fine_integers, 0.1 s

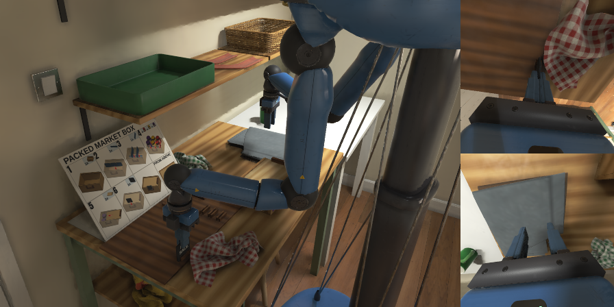R 573 -276 156, 0 0 -100, -33 95 0, 40. L 317 404 68, 0 0 -100, -97 -25 0, 3. Base. Camera -367 870 815, 63 -61 -48, -69 -72 0
57282,-27604,15565,-5195,30953,31,4010,31652,40405,6762,-24793,19280,33,288,0,0,0

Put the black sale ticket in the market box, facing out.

57281,-27607,15564,-5195,30953,32,4010,31670,40405,7034,-24798,19275,57,0,-1,19,5
